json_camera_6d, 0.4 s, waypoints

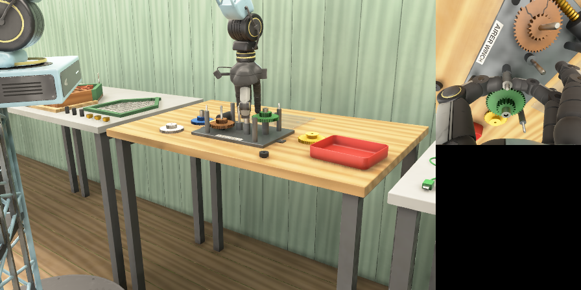R 94 -95 1322, 4 94 34, 15 -34 93, 12, tips 0 -21 157, 30 94 176, 0 14 159, -30 94 176. Base. Camera 387, -3 -95 -30
{"arm": {"position": [0.094, -0.095, 1.322], "rotation": [-0.989, -0.013, 0.150, 0.146, -0.339, 0.929], "gripper": 0.012, "thumb": [0.000, -0.021, 0.157], "index": [0.030, 0.094, 0.176], "middle": [0.000, 0.014, 0.159], "ring": [-0.030, 0.094, 0.176]}, "base": [0.000, 0.000, 0.000]}

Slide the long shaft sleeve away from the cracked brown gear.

{"arm": {"position": [0.094, -0.095, 1.322], "rotation": [-0.990, -0.012, 0.142, 0.137, -0.340, 0.930], "gripper": 0.019, "thumb": [0.000, -0.026, 0.157], "index": [0.030, 0.094, 0.176], "middle": [0.000, 0.019, 0.160], "ring": [-0.030, 0.094, 0.176]}, "base": [0.000, 0.000, 0.000]}
